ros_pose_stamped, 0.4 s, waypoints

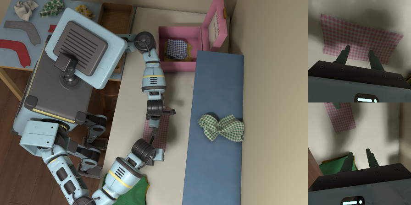R 518 -228 993, 20 17 -96, 98 0 21, 39. L 487 -2 831, 1 1 -100, -1 -100 -1, 56. Base. Camera 578 -639 2399, -7 43 -90, 99 13 -1
right_pose: {position: {x: 0.5177, y: -0.2280, z: 0.9930}, orientation: {x: 0.693, y: 0.708, z: 0.135, w: 0.012}}
right_gripper: {position: 0.0385}
left_pose: {position: {x: 0.4872, y: -0.0021, z: 0.8308}, orientation: {x: -1.000, y: 0.007, z: -0.005, w: 0.005}}
left_gripper: {position: 0.0560}
base: {forward: 0.0000, left: 0.0000, turn_left: 0.000}

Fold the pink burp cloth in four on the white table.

left_pose: {position: {x: 0.4885, y: -0.0063, z: 0.7926}, orientation: {x: -1.000, y: 0.007, z: -0.006, w: 0.004}}
